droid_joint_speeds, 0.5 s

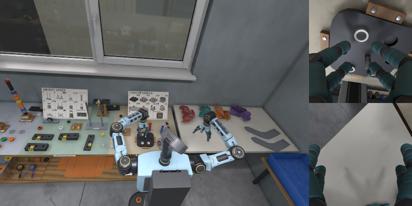R joints -23 99 45 113 -73 107 161, 378 -382 207, -1 0 -100, 65 76 -1, 112, tips 19 -66 131, 19 66 131, -19 66 131, -19 -66 131. L joints 95 23 -100 72 -72 91 -28, 509 103 56, -23 -5 -97, 26 -97 -1, 29, tips 19 23 131, 19 -22 132, -19 -21 132, -19 21 131. Torso joints 537. Base. Camera -457 186 1236, 76 -12 -64, -7 -99 10

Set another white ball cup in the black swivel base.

[0.00, 0.00, 0.00, 0.00, 0.00, 0.00, 0.00, 0.00, 0.000, 0.000, 0.000, 0.000, 0.000, 0.000, 0.000, 0.000, 0.000, 0.000, 0.000, 0.000, 0.27, 0.68, -0.09, 0.77, -0.12, -0.11, 0.48, 0.55, 0.000, 0.003, 0.000, 0.000, -0.004, 0.000, 0.000, -0.004, 0.000, 0.000, 0.004, 0.000, 0.001, 0.000, 0.000, 0.000]
